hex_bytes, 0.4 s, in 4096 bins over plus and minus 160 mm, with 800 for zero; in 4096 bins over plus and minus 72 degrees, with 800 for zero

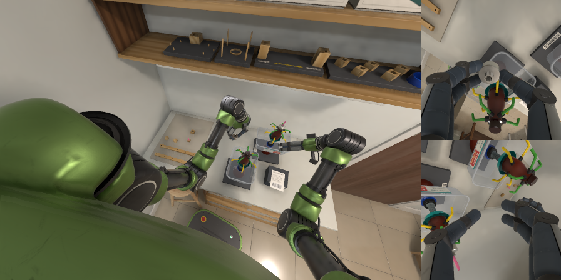R 359 592 349, -65 69 30, -75 -55 -36, 30, tips 0 -24 146, 12 23 147, -12 23 147. L 138 632 445, -9 100 -4, 96 9 26, 22, tips 0 19 144, 12 -19 147, -12 -20 146. Base. Camera 920, 0 83 55, 100 0 0

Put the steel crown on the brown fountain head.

800800800800800800C428008008008008008008008008004108D36C57CF82A965F13800800800800800800800800800800800800
